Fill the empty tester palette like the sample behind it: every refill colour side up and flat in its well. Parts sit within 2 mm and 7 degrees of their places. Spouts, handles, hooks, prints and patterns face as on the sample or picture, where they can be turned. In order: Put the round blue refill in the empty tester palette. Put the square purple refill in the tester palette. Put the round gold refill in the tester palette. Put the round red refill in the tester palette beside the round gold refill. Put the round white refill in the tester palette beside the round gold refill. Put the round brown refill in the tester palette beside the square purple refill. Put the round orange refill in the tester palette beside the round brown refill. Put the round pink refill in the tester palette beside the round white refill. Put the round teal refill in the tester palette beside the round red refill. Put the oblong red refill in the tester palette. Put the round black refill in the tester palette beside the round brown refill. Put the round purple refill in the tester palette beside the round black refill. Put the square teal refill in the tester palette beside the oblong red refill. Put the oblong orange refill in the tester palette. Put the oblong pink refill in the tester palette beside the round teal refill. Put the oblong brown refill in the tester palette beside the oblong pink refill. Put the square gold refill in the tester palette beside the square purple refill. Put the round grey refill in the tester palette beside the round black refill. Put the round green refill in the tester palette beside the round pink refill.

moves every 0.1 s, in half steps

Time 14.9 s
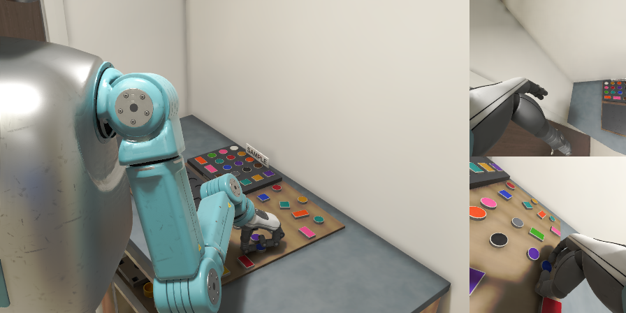C530 R518705492500600500594500534011t517529605i518566605m506544571e483655410 L419557547500600500490500401096t515512623i521394624m504394625e358550511

R498498501t500495502i499505503m500500502
Rt500493502i499506503m500500502
Rt500497501i500502501m500500501
Ri500500499m500500501
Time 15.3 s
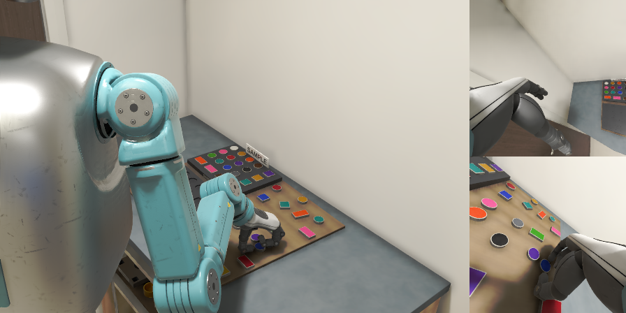C530 R518704492500600500594500534019t517523607i517570608m506543574e483655410 L419557547500600500490500401096t515512623i521394624m504394625e358550511

Rt501505499i501494499
hold
Ri500495500
Rt500502500i500495500
